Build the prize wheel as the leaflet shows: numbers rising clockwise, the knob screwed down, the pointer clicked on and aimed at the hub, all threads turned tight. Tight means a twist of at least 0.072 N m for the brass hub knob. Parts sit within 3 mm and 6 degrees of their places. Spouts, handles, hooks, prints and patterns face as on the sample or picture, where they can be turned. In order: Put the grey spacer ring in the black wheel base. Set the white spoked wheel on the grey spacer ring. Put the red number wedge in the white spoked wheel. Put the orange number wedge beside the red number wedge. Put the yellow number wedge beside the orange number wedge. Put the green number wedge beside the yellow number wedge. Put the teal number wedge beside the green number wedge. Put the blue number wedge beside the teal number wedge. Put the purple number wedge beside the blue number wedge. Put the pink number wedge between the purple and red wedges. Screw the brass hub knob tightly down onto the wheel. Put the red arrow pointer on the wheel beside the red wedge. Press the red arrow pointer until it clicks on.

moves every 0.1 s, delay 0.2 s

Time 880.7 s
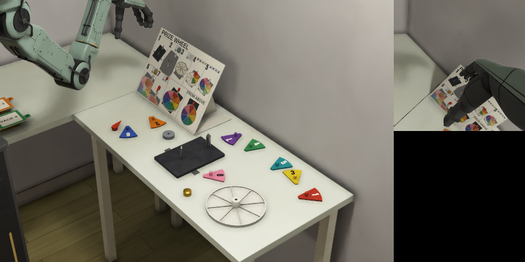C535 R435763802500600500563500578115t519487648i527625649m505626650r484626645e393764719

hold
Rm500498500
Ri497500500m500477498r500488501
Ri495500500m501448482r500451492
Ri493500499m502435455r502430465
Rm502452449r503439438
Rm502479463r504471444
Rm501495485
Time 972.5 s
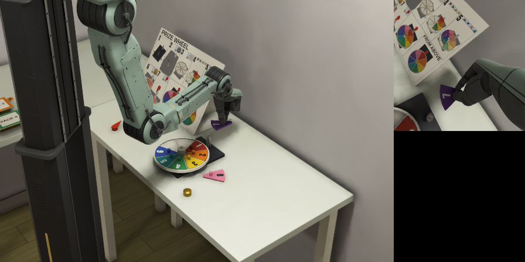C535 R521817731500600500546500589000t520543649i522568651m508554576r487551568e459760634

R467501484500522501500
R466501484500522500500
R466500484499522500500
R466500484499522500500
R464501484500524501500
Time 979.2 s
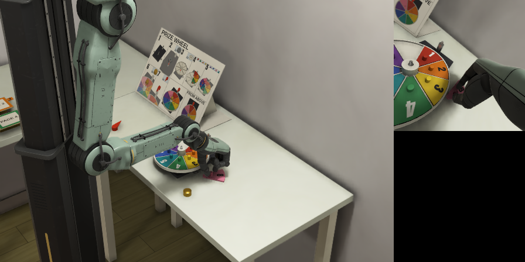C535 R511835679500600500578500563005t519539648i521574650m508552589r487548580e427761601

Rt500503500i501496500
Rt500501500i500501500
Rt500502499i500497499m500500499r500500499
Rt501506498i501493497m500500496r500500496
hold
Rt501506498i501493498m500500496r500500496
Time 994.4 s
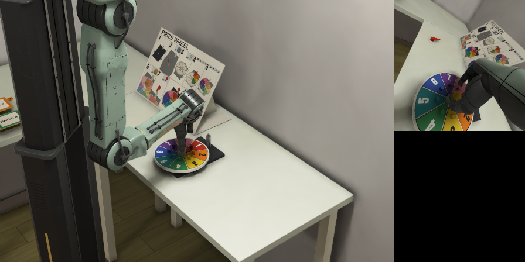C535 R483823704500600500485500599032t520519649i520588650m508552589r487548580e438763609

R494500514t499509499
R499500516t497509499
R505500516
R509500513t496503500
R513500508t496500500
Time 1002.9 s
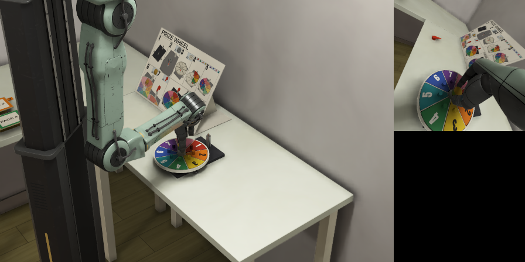C535 R485823700500600500485500599013t519534649i520578650m508552589r487548580e436763607

Rt502526493i503480493m501500496r500500496
Rt503527491i504477492
Rm500500496r500500497
Ri504477492m500500496r500500497
Rm500500496r500500497
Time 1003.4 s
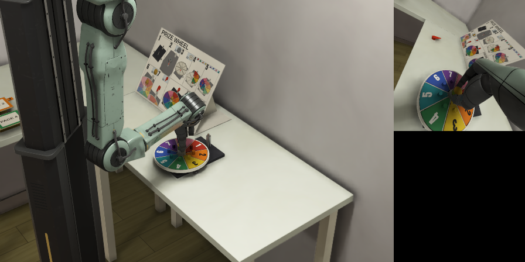C535 R485823700500600500485500599010t519536649i521576650m508552586r487549577e436763607

Rm500500496r500500497
R500500501500502500500m500500496r500501497
R500500500500512500500
R500500500500523500500m500501497r500501497
R500499501500527500500
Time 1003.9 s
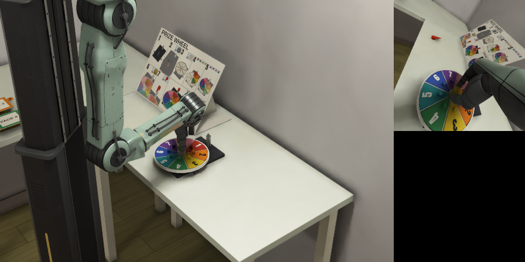C535 R485823700500600500485500599009t520536648i521576650m508552580r487549572e436763607

R500499501500525500500
R500500500500523499500t506525492m500501499r500501498
R501500500500523499500
R501500500500522500500
R500500500500522500500t509525492r500501500
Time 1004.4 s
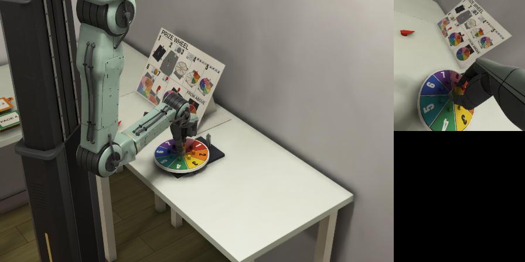C535 R485823700499600500526500597010t516536648i522576650m508553577r487550569e432761599

R501500500500516499500
Rt514525492
R501500499500502500500
Rt516526492
Rt514523493i502481493
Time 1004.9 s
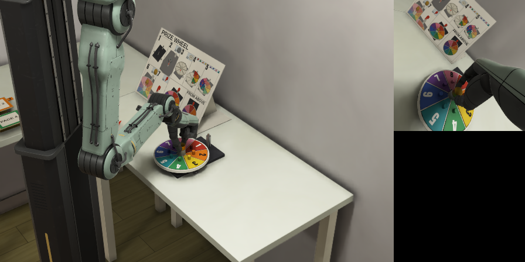C535 R485823700500600500557500582009t512536648i523575650m508554576r487551568e434761595

R501499499t506511498i500491498
Rt499500500i499500500
R501499500t500499500i500501500
Ri500501500
Rt501500500
Rt501499500i500501500
Rt502494500i499506500m500499502r500499502
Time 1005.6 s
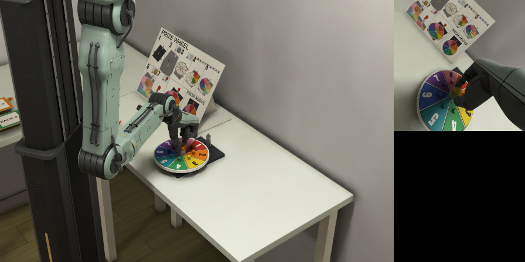C535 R485823700500600500558500582013t512534648i523577650m508554576r487551568e434761595

Rt505491500i498510500m500499506r500498506
R500493500t505493500i497507500m500498509r500499506
R499485500500499500500t504497500i498503500m500499509r500499507
R490486507500492500500t503500500m500500507r500499506
R478493516500483500500m500500503r500499505
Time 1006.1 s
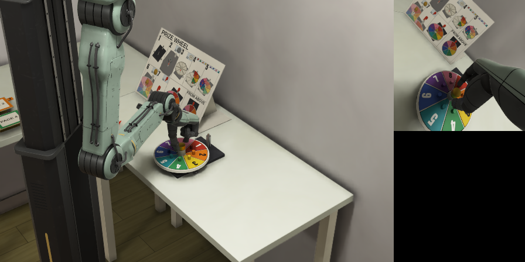C535 R485821700500600500558500582025t517526648i520586650m508552583r487550573e434761595

R470499523500476500500m500501502r500499503
R467504527500473501500m500500502
R466506528500472501500
R465506527500471501500
R465506527500471501500
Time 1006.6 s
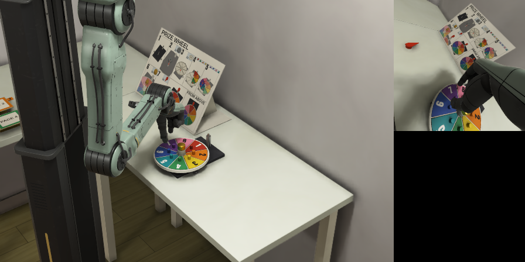C535 R473819709501600500528500596024t519526648i520586650m508552589r487548579e437762599

R465506528500471501500
R465506528501472501500
R465506528501472501500
R465507527500471501500
R464506527500471501500
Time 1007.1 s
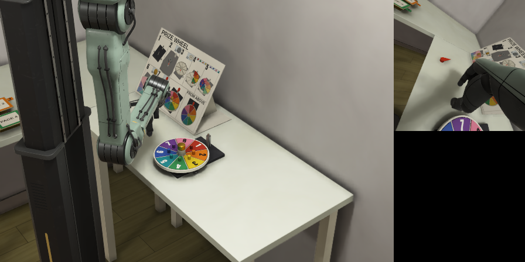C535 R454822724501600500475501597024t519526648i520586650m508552590r487548579e443763613

R464506528500472501500
R465506528500472501500
R465506528500471501500
R465506527500471501500
R471507523500473501500
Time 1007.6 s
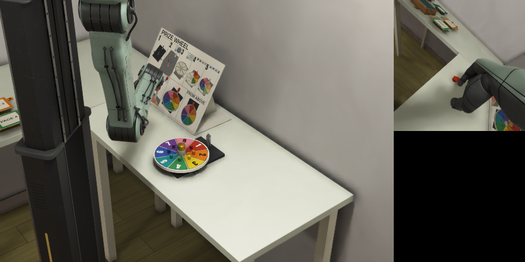C535 R433826741501600500425501566024t519526648i520586650m508552590r487548579e447761637

R479509517500475501500
R486510511500478501500
R493510505500482501500
R498508501501488501500
R500504500501494501500
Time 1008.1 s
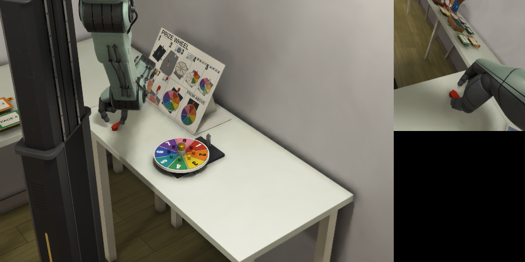C535 R420831750501600500403501524024t519526648i520586650m508552590r487548579e447751664

hold
hold
hold
hold
R500505500t500502500i500496500
R500510500t500504500i500494500
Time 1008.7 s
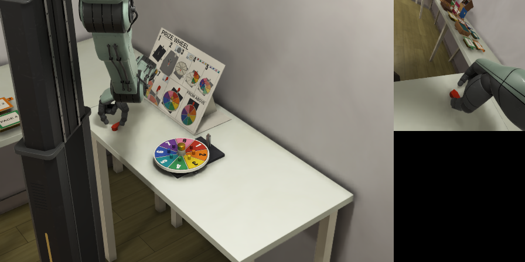C535 R420833750500600500401500516024t519526648i520586650m508552590r487548579e447748670

R500511500
R500509500t500504500i500494500
Rt500503500i501494500
R500501500t500503500i501494500
Rt500503500i501494500
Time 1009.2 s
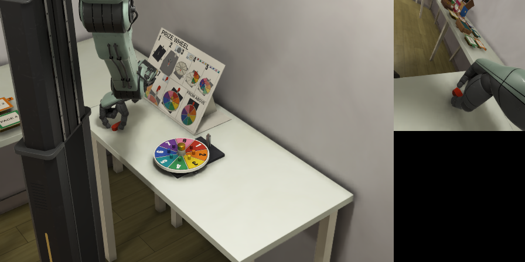C535 R420838751500600500401500516016t519530648i520579650m508552590r487548579e447746672

Rt500504500i500494500
Rt500504500i500494500
Rt500501500i500498499
Rt501504499i501495498m500500499r500500499
Rt501508498i502492497m500499496r500500497
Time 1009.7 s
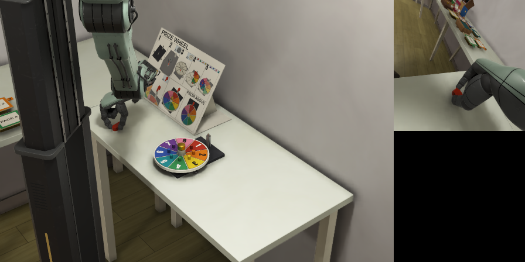C535 R420838751500600500401500516010t519533649i521572651m508552590r487548579e447746672

Rt501510497i502490497r500500496
Rm500500496
Rt501510498i501490497m500500496r500500497
Rm500500496r500500497
R500498500500501500500t501505500i500495499m500500496r500500497
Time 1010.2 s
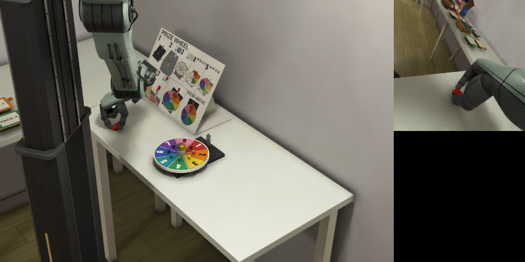C535 R420838751500600500401500516008t519534648i522571650m508552585r487548575e447746672

R500491500500506500500t501504499i500496499m500500496r500501497
R500483500500511500500m500501498
R502478499500515500500t501505499r500502499
R504476498500517500500t501506499i501494498m500501499r500501499
R505475497500520500500t501508499i501493498r500501499
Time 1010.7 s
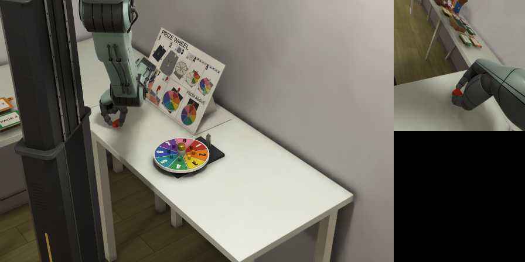C535 R420833751500600500404500527009t519534648i521571650m508552580r487549571e447749667

R510476496499524500500i501492498m500501497r500501498
R515477495499528500500t502510498r500501498
R520482493500530500500t502510497i502490497r500501498
R524488491500530500500m500500499
R528494489500530499500m500500499
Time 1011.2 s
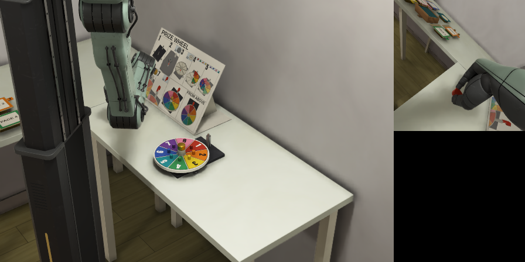C535 R426819749500600500425500566009t519534649i521571650m509554577r487551569e446758649

R531497489500530499500
R532500489500530499500
R533501488500530499500
R533501488500530499500
R533500488500530499500
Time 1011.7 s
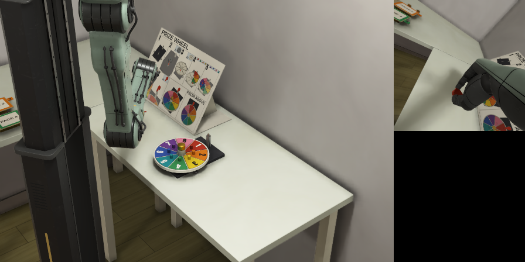C535 R442817743500600500473500596009t519535648i522571650m509554576r487552568e446762631

R533500488500530499500
R533501488500530499500
R533501489500530499500
R533501488500530499500
R533501488499530499500
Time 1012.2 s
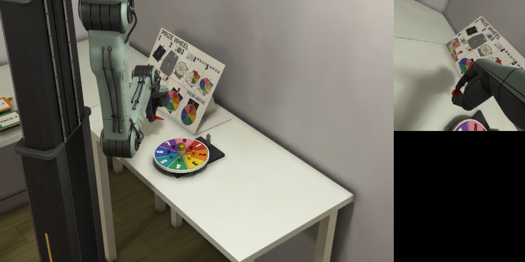C535 R460817736499600500529500596009t519535648i522571650m509554576r487552568e445763621

R532501488499530499500
R532500489499530499500
R533501489499530499500
R533501488499530499500
R533501488499530499500
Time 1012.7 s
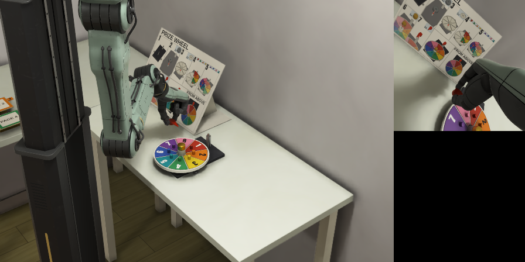C535 R478817729499600500576501565009t519535648i522571650m509554576r487552568e445763621

R533500488499530499500
R533500488499530499500
R533501488499530499500
R533501488499530499500
R532500489499530499500
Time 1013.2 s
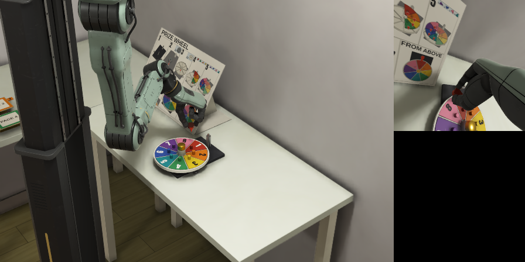C535 R496817723499600501599501513009t519535648i522571650m509554576r487552568e447762629

R528501490498530500500
R518504494498530500500
R508505498499529500500
R502505500499525500500
R500504500499519500500
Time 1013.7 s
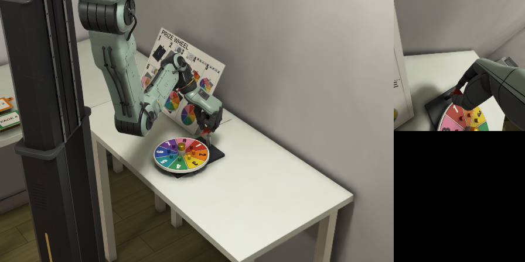C535 R509818718500600501593501463009t519535648i522571650m509554576r487552568e453759643

R499502500499510500500
Rt503510498i501491497r499500499
R500500499t503507499i500494498
Rt502504499i500497499m500500501r500500501
Rm500500502r500499503
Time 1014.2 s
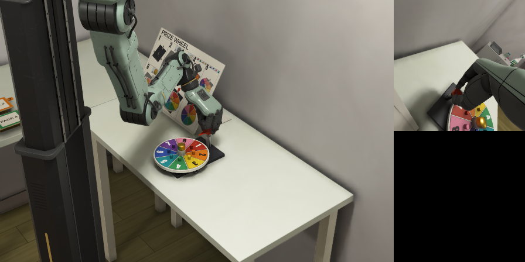C535 R509820718500600500578500438009t520535648i522571650m509554576r486552568e456756652

Rm500499503
Rm500499503r500499502
hold
hold
R500501500
R500502500
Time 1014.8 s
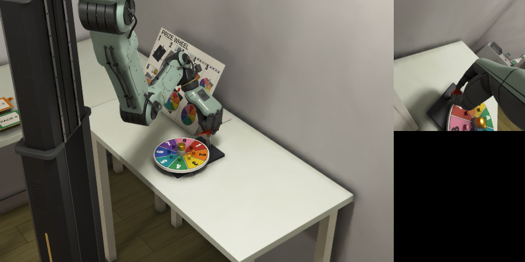C535 R509820718500600500579500438009t521534648i521572650m509553580r486550571e456756652

R500505500
R500506500
R500504500
R500501500t499504500i500495499m500500501r500500501
hold
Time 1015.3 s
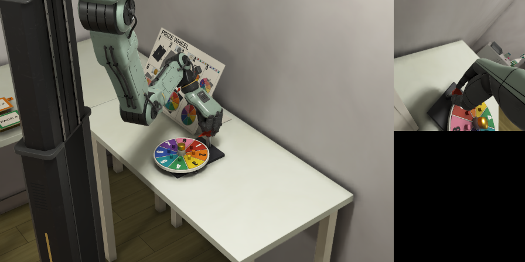C535 R509822718500600500579500438009t521534648i521572650m509553580r486550571e456756652

hold
hold
hold
R500501500t500502499i500498499
R500503500t500499500i500501500
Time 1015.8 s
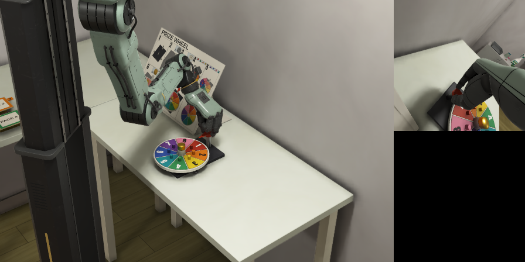C535 R509822718500600500579500438009t520534649i521571651m509553581r486550571e456756652

hold
Rt500499500i500501500
Rt500499500i500501500
Rt500498500i499502500
Rt500495500i499506500m500500501r500500501
R500498500t500493500i498511500m500499504r500499504
R500491499500499500500t500495500i499509500m500498505r500499506
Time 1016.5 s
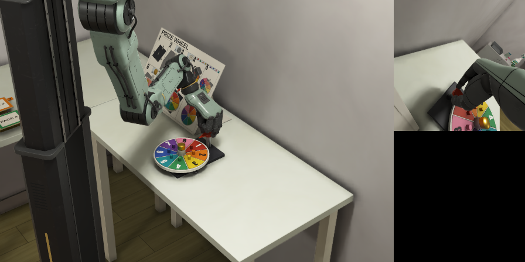C535 R509823718500600500579500438012t519532649i521573650m509553581r486550571e456756652

R502484499500497500500t500499500r500499506
R508487498500488500500t500502500m499500503r500499504
R513494495500480500500m499500502
R514498495500480500500m499501502
R510499496500485499500m500501502r500500501
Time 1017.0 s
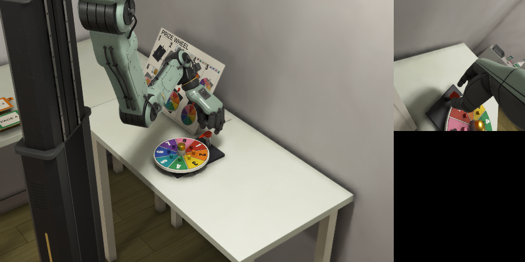C535 R511818717500600500584500445022t519527649i520583651m508551586r486549578e455757649

R505500498501492499500m500501502
Rm500501502
R500500500500500500500
hold
hold
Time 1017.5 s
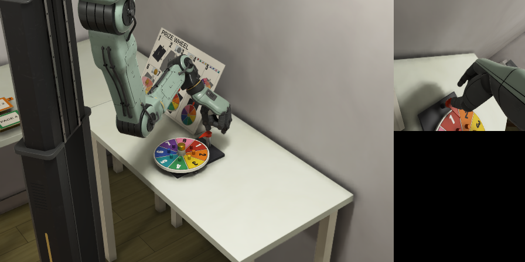C535 R515817716500600500594500465021t519528649i520584651m508552589r486548580e454759642

R493500498
R484500495
R475501492
R469500491
R469503491
